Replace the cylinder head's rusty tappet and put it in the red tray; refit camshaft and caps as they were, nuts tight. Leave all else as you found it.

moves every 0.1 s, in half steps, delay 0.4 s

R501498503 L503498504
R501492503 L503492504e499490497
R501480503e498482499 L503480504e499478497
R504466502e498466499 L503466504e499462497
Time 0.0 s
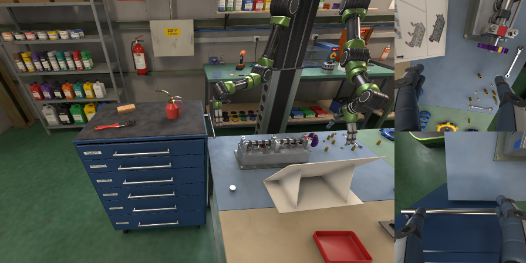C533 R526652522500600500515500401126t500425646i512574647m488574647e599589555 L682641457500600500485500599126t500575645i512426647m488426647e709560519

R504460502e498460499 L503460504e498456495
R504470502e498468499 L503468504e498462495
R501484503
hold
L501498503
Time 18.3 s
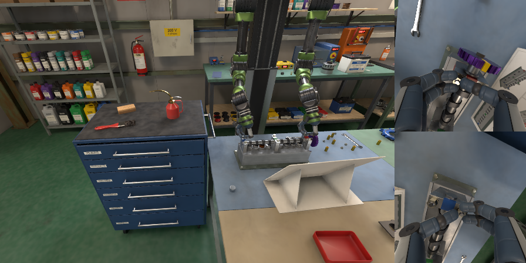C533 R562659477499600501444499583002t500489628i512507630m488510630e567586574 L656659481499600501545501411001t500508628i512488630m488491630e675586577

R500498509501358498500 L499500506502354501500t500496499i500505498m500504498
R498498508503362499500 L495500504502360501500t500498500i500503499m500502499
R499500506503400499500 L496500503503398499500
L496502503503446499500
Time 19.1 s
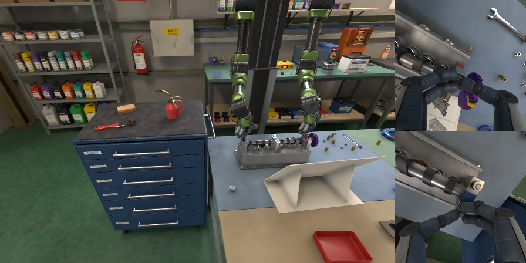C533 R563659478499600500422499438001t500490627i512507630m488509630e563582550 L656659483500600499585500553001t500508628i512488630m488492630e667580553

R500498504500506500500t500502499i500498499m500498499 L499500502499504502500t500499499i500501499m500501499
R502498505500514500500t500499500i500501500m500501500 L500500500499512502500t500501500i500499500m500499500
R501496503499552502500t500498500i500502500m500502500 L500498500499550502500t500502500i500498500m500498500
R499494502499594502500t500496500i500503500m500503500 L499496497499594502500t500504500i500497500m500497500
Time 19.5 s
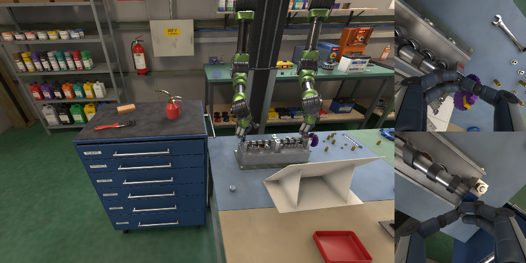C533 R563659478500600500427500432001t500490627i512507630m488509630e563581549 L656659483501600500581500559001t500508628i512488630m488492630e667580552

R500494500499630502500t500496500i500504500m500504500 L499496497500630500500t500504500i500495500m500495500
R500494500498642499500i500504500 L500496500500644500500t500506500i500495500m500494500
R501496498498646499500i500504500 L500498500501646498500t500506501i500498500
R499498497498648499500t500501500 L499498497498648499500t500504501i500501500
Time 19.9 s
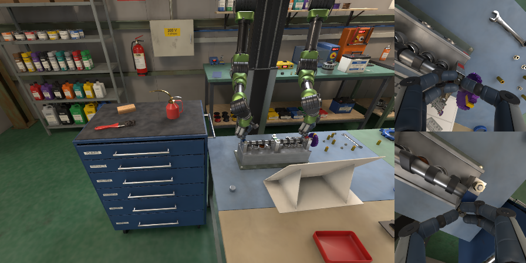C533 R563659478500600500421500438003t500489627i512508630m488511631e563582550 L656659483500600500585500552004t500510628i512487630m488491630e667580553

R500498496498648499500t500500501i500504500m500501500 L497500496498648499500t500501501
R500498496496646500500t500501502i500497500m500497500 L497500496497646501500t500497500i500503500m500503500
R500498496496638500500t500503502i500495500m500495500 L498502499497636501500t500496500i500505500m500505500
R500500496496626500500t500498501i500495500 L498502499496624503500t500495500
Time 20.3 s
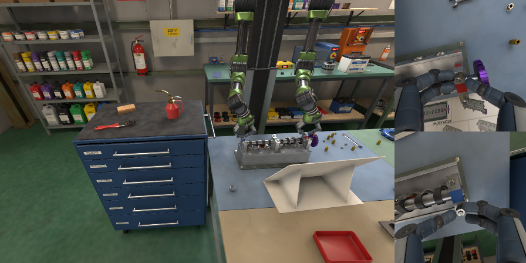C533 R562659478499600501402499522011t500485627i512513630m488515631e564585562 L656658482500600501594501465016t500517629i512482630m488485630e670584565

R500500496496602500500i500495500m500495500 L498502499496602503500t500496500i500499500m500505500
R501500498496562500500i500495500m500499500 L498500499t500496500i500499500m500505500
R501498498496524500500i500495500 L500500500497522501500t500495500i500498500m500499500
R501498498497502501500t500502499i500500499m500498499 L500500500499500502500
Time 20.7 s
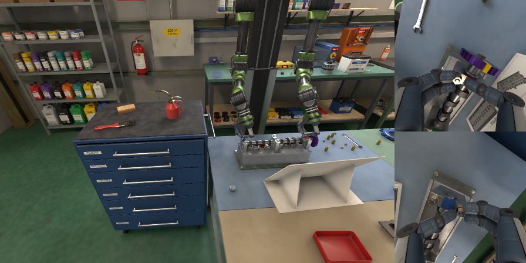C533 R562659477499600502451498587008t500486630i512511630m488512631e567586574 L655659481501600501535501406011t500515629i512485631m488487630e675586576

R502498496497480501500t500506497i500498497m500495497 L503500499500480500500t500496501
R504498497500446500500t500509495i500496496m500493496 L504498500500446500500t500500499i500502499m500502499
R503496499500412500500t500509495i500494496m500492495 L504498502500412500500t500498497i500504498m500505498
R503496499498386499500t500506497i500494497m500493497 L505498503500384500500t500496495i500506497m500507497
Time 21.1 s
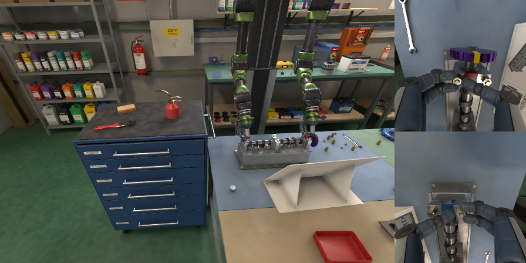C533 R562659477500600501484499599008t500484629i512507631m488511631e568586578 L655659481500600500501500400006t500510629i512485631m488490631e677586580

R504494500498370499500i500494497 L505498503500368500500t500493495m500508497
R505494503499360497500m500493497 L504496505500358500500t500493496i500505498m500507497
R504496505499356497500i500494497 L503496506501354498500
R506496506499356497500m500492496 L503498506501354498500i500506498
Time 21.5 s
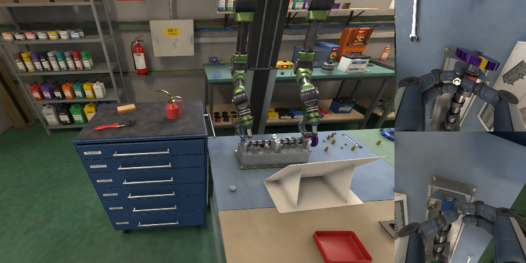C533 R562659477499600502453498588002t500489626i512507629m488509630e568586576 L655659481500600500534501406004t500508628i512486630m488489630e676586579

R505496507499356497500 L502498508501354498500m500506497
R502498508501356498500 L500498509501354498500i500506497
R502498508504358497500t500505498m500494496 L497500505502358501500i500505498
R502498508504398497500t500502499i500498499m500497499 L497500505502398501500t500498499i500502499m500502499
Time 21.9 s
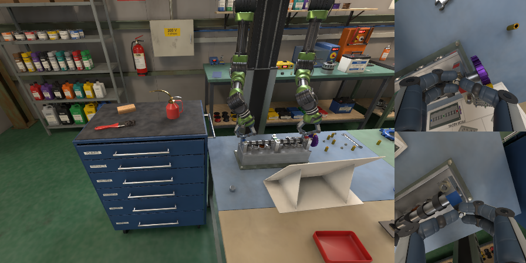C533 R563659477499600500403499526001t500489627i512506630m488509630e565585566 L656659482499600500593501463001t500507627i512487630m488491630e672585569

R502498505504452497500t500499500i500501500m500501500 L498500504502452501500t500501500i500499500m500499500
R503498504501526498500t500498500i500502500m500502500 L500498500502524501500t500502500i500498500m500498500
R501496503500586500500t500497500i500503500m500503500 L499496497502586501500t500503500i500496500m500497500
R502494501499626502500t500496500i500504500m500504500 L499494497500626500500t500503500i500495500m500495500
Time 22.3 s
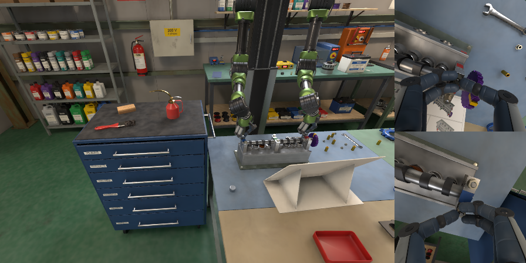C533 R563659478499600499417499445001t500489627i512506630m488509631e563583553 L656659483500600499589501545001t500507628i512487630m488491630e668581556

R500494500500642500500t500497500i500504500 L498496499500642500500t500503499
R501496498498646499500t500501500i500503500 L498498499498646499500i500499500
R499496497498648499500t500501500 L499500497498646499500i500502500
R500498496498648499500t500500501i500504500m500503500 L499500497498648499500t500503501m500499500
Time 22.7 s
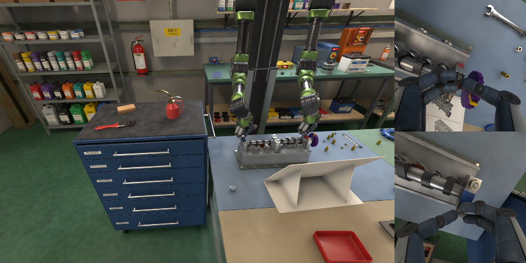C533 R563659478500600500409500458006t500487627i512509630m488511631e563582552 L656659482499600500595501530007t500511628i512485630m488489630e668581555

R500498496498646499500t500497503i500498501m500497500 L499500497497646501500t500500502m500502500
R500500496496638500500i500495500m500494499 L498500499497638501500t500498502i500504500m500504500
R500498496496626500500i500495500m500494499 L499500497496626503500i500504501
R502498496494606499500i500495500m500495500 L497500496496606503500t500496501i500504501m500504501
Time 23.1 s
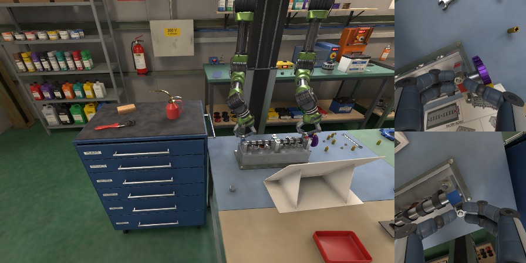C533 R562659477499600502409498541010t500486627i512512630m488514631e565585565 L656658482500600501585501447012t500513627i512483630m488485630e671584568

R501498498494566499500i500495500m500500499 L498502499496566503500t500495500i500499500m500500501
R501500498496528500500t500501499i500500499m500499499 L499502502497526501500t500495500m500499500
R502500496497504501500t500504498i500499499m500497498 L500502500499500502500t500497500i500501500m500501500
R503498495500484500500t500507496i500498497m500494497 L501500498499482502500t500498498i500504499m500504498
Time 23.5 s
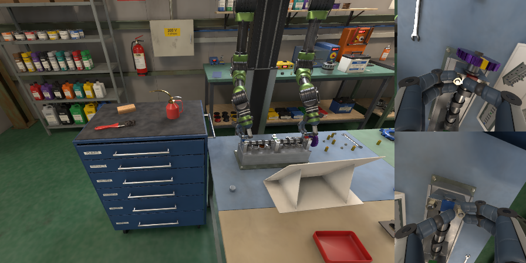C533 R562659477500600502465498594010t500483630i512509630m488511631e567586576 L655659481500600501520501402008t500512629i512486631m488488630e676586578

R505496496500452500500t500509495i500494497m500491496 L503500499499450502500t500495496i500508497m500507497
R504496497498418499500 L504498502500416500500t500493494i500509496m500509496
R505496498498390499500m500491496 L505498503500386500500m500508496
R506496501499372497500t500505498m500490496 L505498503500368500500t500493495i500508496
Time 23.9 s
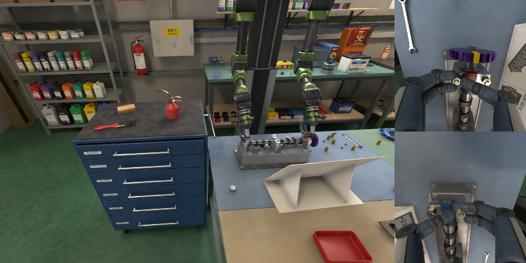C533 R562659477500600501483499598007t500485629i512507630m488512631e568586578 L655659481500600500502500400004t500508630i512486631m488488631e677586580

R505496503499362497500m500490495 L504496505500358500500
R504496505499358497500 L504496505501354498500i500508496
R503498506499356497500t500504499i500497499 L503496506501354498500
R505498507500356496500m500491494 L502498508501354498500
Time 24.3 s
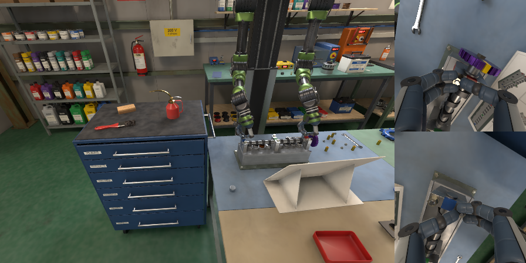C533 R562659477499600501439498579001t500489626i512503628m488511631e567586575 L656659481499600501550501413001t500508628i512488631m488491630e675586577

R502500508502356496500 L499498506500356500500
R501502507503358499500 L497500505500356500500
R499502506503392499500 L495500504503390499500
R500502504503438499500 L496500503503436499500
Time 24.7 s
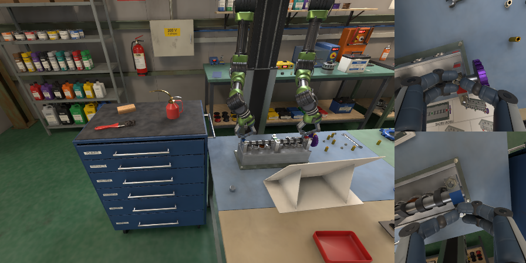C533 R563659477499600500400499506000t500490626i512504629m488510631e564585563 L656659482499600500598501481001t500508628i512488631m488491630e671584566

hold
hold
Ri500497499m500490493
R501498503500500500500
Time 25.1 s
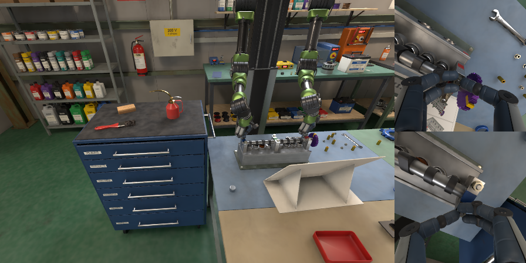C533 R563659478500600500423500436000t500490626i512504629m488510631e563582550 L656659483500600499584500555001t500508628i512489630m488492630e668580554

hold
hold
hold
hold
R501498503500500500500
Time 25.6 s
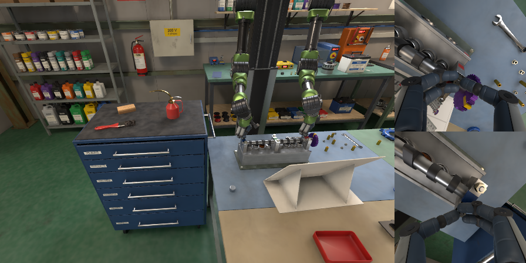C533 R563659478500600500427500432000t500490626i512504629m488510631e563581548 L656659483500600500581500559001t500508628i512489630m488492630e667580552

hold
Rt500503499i500497499m500489492
hold
R501500503500504500500t500502499i500498499m500493495
R500502504500508500500t500501500i500499500m500499499
R500502504500510500500t500499500i500501500m500501500
Rt500497500i500503500m500503500
R500500504499522502500t500496500i500504500m500504500
R501496503499564502500t500493501i500510501m500508500
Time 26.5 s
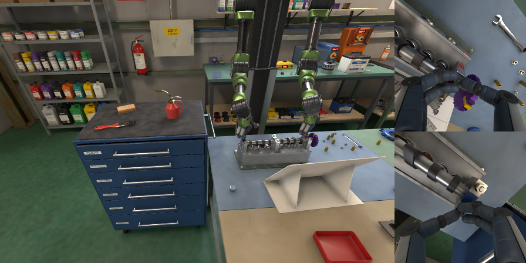C533 R563659478500600501428500431000t500490627i512504629m488510631e563581548 L656659483500600500581500559001t500509628i512489630m488492630e667580552

R499494502499608502500t500492501i500514501m500508499
R499494502498636499500t500495502i500515501m500505499
R498496499498644499500i500510501
R499496497498646499500i500502501
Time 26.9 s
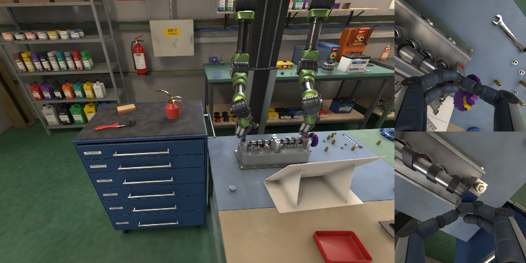C533 R563659478500600501424500436004t500488627i512506629m488512631e563581549 L656659483500600500581500559001t500508628i512489630m488492630e667580552

R500498496498646499500t500500501
R499498497498648499500i500497500
R499500497496642500500t500502501i500496500m500497500
R498502499496632500500t500502499i500499499m500498499
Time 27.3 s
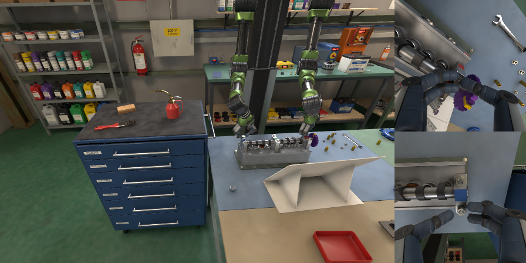C533 R562658478499600501400499499022t500481628i512521630m488519630e564584560 L656659483500600500581500559001t500508628i512489630m488492630e667580552

R500504500496620500500t500501500i500499500m500499500
R501502498496588500500t500502499i500498500m500499500
R501500498496550500500t500500501i500500501m500500501
Rt500502499i500499499m500499499
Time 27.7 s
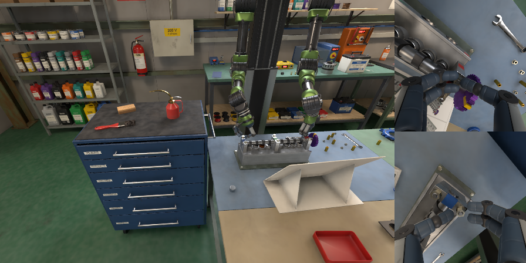C533 R562658477499600502434498575020t500481629i512519631m488519630e567586573 L656659483500600500581500559001t500508628i512489630m488492630e667580552

Rt500500501i500499500m500499500
hold
hold
hold
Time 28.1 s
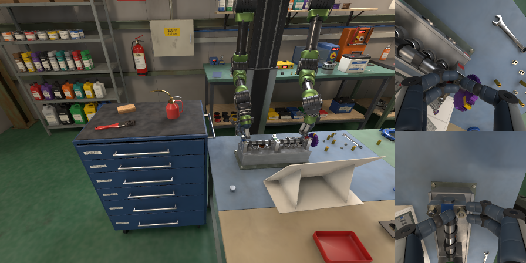C533 R562659477500600501485499599017t500483629i512517631m488517630e568586578 L656659483500600500581500559001t500508628i512489630m488492630e667579552

R501500503500498500500t500502500i500499500m500499500 L500498500500504500500m500504498
R501500503500496500500t500505499i500495500m500495500 L500498500500516500500t500497498i500503499m500502499
R501500503500494500500t500505499 L501496498500556500500t500501500i500499500m500499500
Rt500505500i500495500m500495500 L499494497501600503500t500502500i500498500m500498500
R503498499500494500500t500500501i500495500m500500501 L500494496501632503500t500503500i500497500m500497500
R504496497500488500500t500499500i500495500 L499496497500642500500t500503500i500496500m500496500
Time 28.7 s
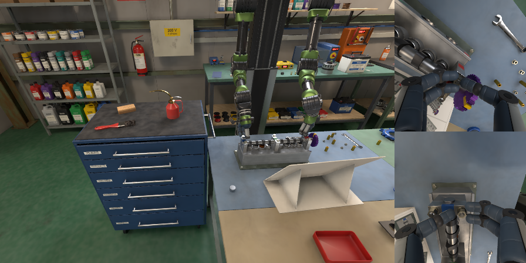C533 R562659477500600500487500599016t500483630i512516630m488516630e568586579 L656659483500600500581500559001t500508628i512489630m488492630e667580552

R504496497500458500500i500495500m500500499 L501498498498636499500t500505500i500496500m500495500
R503496499500424500500i500495500 L498500499498626499500t500505500m500495500
R504498502500394500500t500503498i500498498m500497498 L498500499498624499500i500499500m500497501
R505498503500374500500t500507496i500497497m500495497 L496502498497632501500i500501500m500498501
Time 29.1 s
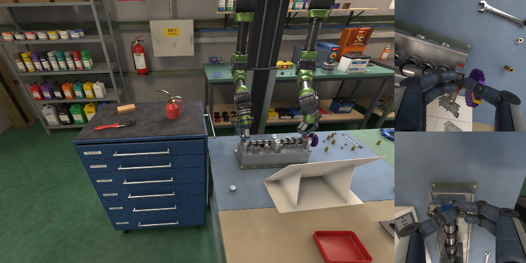C533 R562659477500600500483500599007t500487630i512511631m488513631e568586579 L656658482499600500599501515006t500512629i512486631m488490630e668582558

R505498503498370499500t500510495i500495496m500492497 L498502499497634501500t500496501i500505500m500504501
R504496505499374497500t500509495i500494496 L498502499497628501500m500505500
R503496506499382497500 L498500499496614503500i500505500m500505500
R502496508501378498500t500507496i500493496m500494497 L500500500496576503500t500495500i500500499m500505500
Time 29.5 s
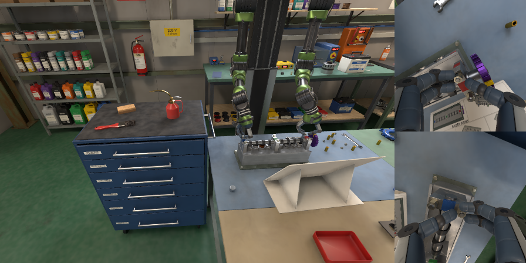C533 R562659477499600501449499586006t500487629i512507631m488513630e567586575 L656658481500600501581501441016t500516629i512483631m488485630e672585570

R502496508500370500500 L499502502t500494500m500500499
R501498507502362501500 L501502503499506502500m500500499
R498498508503364499500t500506497i500494497m500495498 L502500501499490502500i500501500m500501500
R499498506503404499500t500502499i500498499m500498499 L504498502501458503500t500499498i500503499m500504499
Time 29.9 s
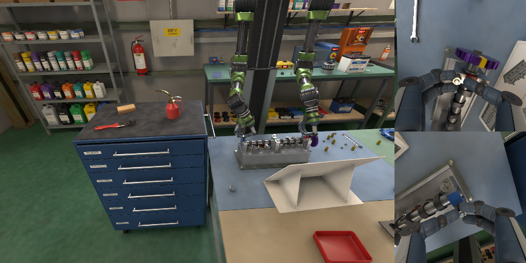C533 R563659477499600500404500528001t500490628i512507630m488510630e565585565 L655659481501600501517501401009t500513630i512485631m488488631e676586579

Rt500499500i500501500m500501500 L504498502502424501500t500496496i500506498m500507498
R500498504500512500500t500498500i500502500m500502500 L505498503500392500500t500493493i500508496m500509495
R499496502500568500500t500497500i500503500m500504500 L505498503500372500500m500508496
R499494502500614500500t500496500i500504500m500505500 L504498505498360499500t500493495i500507497
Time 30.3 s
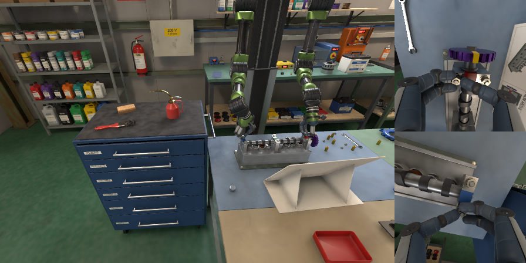C533 R563659478499600500413499451001t500490628i512507630m488510630e563582552 L655659481500600500503500400004t500508630i512485630m488488631e677586581

R498494499500638500500i500505500 L504496505498356499500t500493496
R500496500498646499500i500504500m500502500 L503496506501354498500
R501498498498648499500 L502496508501354498500
R500498496498648499500t500499500i500503500 L501498507503354499500
